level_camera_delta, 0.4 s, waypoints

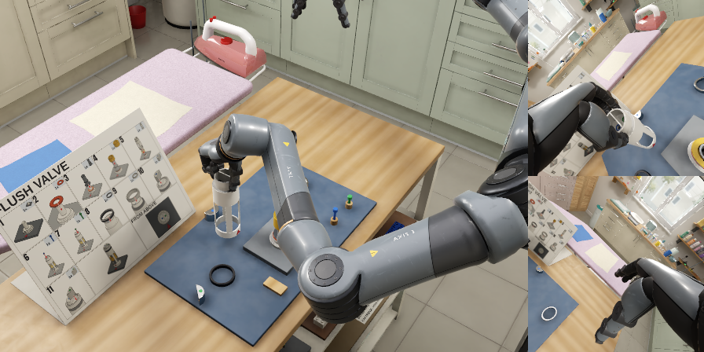R 127 638 1223, 0 100 0, -89 0 45, 96, tips 17 -13 122, 29 106 123, 6 107 125, -18 107 121. L -88 878 948, 0 100 0, 60 0 -80, 40, tips 16 -17 123, 26 -74 124, 6 -73 124, -13 -41 58. Base. Camera 1940, 0 68 74, 100 0 0

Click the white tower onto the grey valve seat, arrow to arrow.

R500499499 L520410500500499500485t502476495i499512498m500510497r500500500 B500500500
